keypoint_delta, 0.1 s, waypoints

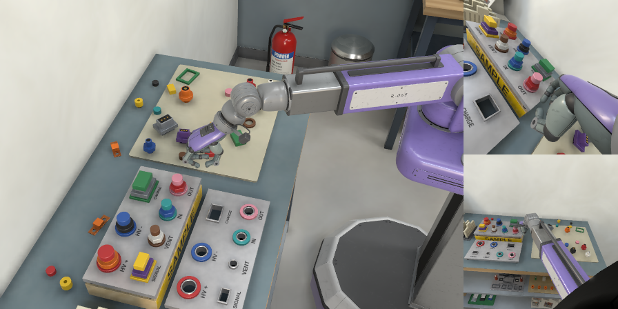R -70 975 882, -2 100 -9, -99 -3 -15, 0, tips 17 34 104, 19 62 105, 7 36 86, -9 31 78, -18 32 70. Base. Camera 1086, 1 72 69, 100 -1 0

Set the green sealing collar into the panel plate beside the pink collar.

R488503597502500503502501508t500499501i500500500m500499499r500500500l500500500 B500500500
